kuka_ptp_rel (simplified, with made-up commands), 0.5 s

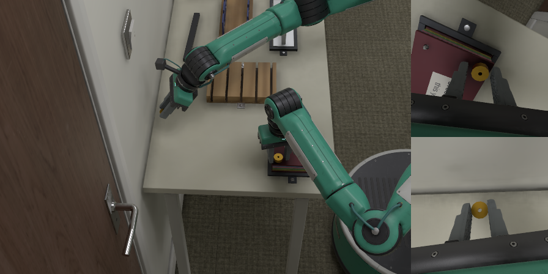R joints 71 -5 -67 40 -142 63 39, 857 53 80, 56 7 -83, 13 -99 0, 23. L joints 49 39 -56 110 -118 104 162, 532 192 56, 1 -1 -100, 97 25 0, 34. Torso joints 601. Base. Camera 606 1166 1345, 8 -62 -78, -100 -6 -5

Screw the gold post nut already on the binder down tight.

R: PTP_REL {A1 -3.05, A2 7.84, A3 -1.29, A4 18.85, A5 -2.08, A6 7.83, A7 7.56}
R: GRIP(14.6)
L: PTP_REL {A1 3.66, A2 1.37, A3 -5.03, A4 -0.22, A5 2.26, A6 -2.60, A7 -33.08}
L: GRIP(17.9)
